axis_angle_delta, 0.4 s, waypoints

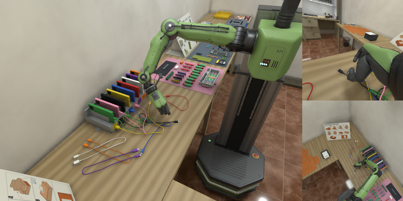R 379 -407 81, -18 39 -90, 76 64 13, 12, tips 17 28 107, 17 66 108, 6 44 74, -10 40 66. Base. Camera 1108 -134 789, -69 -35 -63, -44 90 -2

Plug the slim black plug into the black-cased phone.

position: -0.9 1.5 -1.8; rotation: 0.14 0.64 -0.75 13.3; gripper: 1.3; thumb: 0.0 0.0 0.0; index: 0.0 0.0 0.0; middle: 0.0 0.0 0.0; ring: 0.0 0.0 0.0
